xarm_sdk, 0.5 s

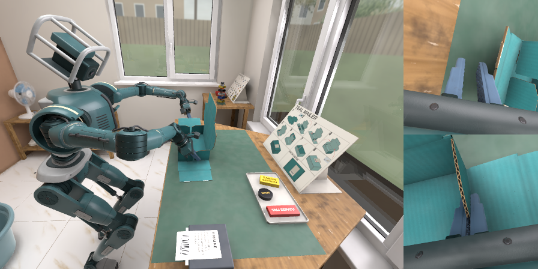R 558 -83 804, 58 11 -81, -1 -99 -14, 2. L 555 308 838, 30 -54 -78, -2 -82 57, 18. Base. Camera 460 -865 1329, 13 89 -44, 99 -13 3
right.set_servo_cartesian([558.3, -83.4, 803.7, -170.0, -35.0, -6.5])
right.set_gripper_position(18)
left.set_servo_cartesian([555.0, 307.7, 838.3, 144.2, -14.9, 9.1])
left.set_gripper_position(141)
base.move(0.0, 0.0, 0.0)

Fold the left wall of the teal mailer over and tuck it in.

right.set_servo_cartesian([557.6, -81.3, 799.7, -176.1, -35.6, -3.2])
right.set_gripper_position(2)
left.set_servo_cartesian([554.3, 257.9, 861.7, 148.0, -22.4, 11.9])
left.set_gripper_position(354)
base.move(0.1, 0.0, 0.0)
